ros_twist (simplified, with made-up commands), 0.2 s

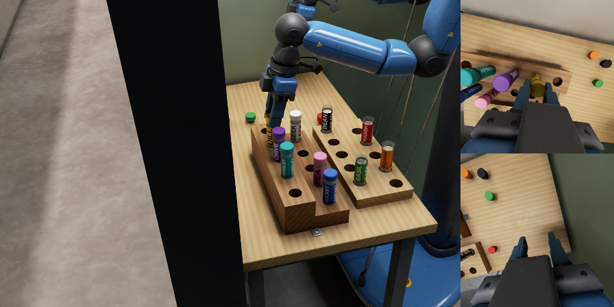R 341 -256 174, 29 -4 -96, -15 -99 0, 44. L 524 127 166, 22 -1 -98, -3 -100 0, 29. Base. Camera 808 1117 832, -14 -79 -60, -97 23 -8

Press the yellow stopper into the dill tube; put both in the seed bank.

right_twist: {linear: {x: 0.000, y: 0.000, z: 0.000}, angular: {x: 0.00, y: 0.00, z: 0.00}}
right_gripper: {position: 0.044}
left_twist: {linear: {x: 0.000, y: 0.000, z: 0.000}, angular: {x: -0.01, y: 0.04, z: 0.00}}
left_gripper: {position: 0.044}
cmd_vel: {linear: {x: 0.000, y: 0.000}, angular: {z: 0.00}}
